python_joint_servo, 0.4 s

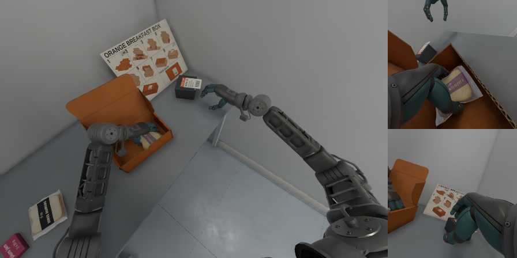R joints 7 51 -8 110 81 -30 -11, 583 -259 944, 44 51 -74, 75 25 61, 50, tips 15 14 124, 21 79 125, 4 79 126, -13 80 121. L joints 36 15 -30 87 50 -80 -39, 582 65 821, 7 4 -100, -35 94 1, 87, tips 20 -13 125, 21 -115 119, 4 -115 121, -12 -116 116. Torso joints 288. Base. Camera 220 -27 1435, 45 -20 -87, -41 -91 0
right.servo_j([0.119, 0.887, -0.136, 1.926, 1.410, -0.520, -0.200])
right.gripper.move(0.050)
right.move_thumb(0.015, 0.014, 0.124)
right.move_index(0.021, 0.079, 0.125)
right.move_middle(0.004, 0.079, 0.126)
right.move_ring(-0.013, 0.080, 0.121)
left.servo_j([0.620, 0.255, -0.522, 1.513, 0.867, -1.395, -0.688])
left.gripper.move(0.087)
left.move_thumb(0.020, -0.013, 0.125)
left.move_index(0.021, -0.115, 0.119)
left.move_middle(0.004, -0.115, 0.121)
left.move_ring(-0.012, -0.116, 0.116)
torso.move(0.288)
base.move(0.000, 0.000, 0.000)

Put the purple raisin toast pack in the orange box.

right.move_ring(-0.013, 0.081, 0.122)
left.servo_j([0.623, 0.254, -0.522, 1.511, 0.867, -1.396, -0.688])
left.gripper.move(0.096)
left.move_thumb(0.010, 0.031, 0.110)
left.move_index(0.022, -0.115, 0.119)
left.move_middle(0.004, -0.116, 0.119)
left.move_ring(-0.012, -0.117, 0.115)
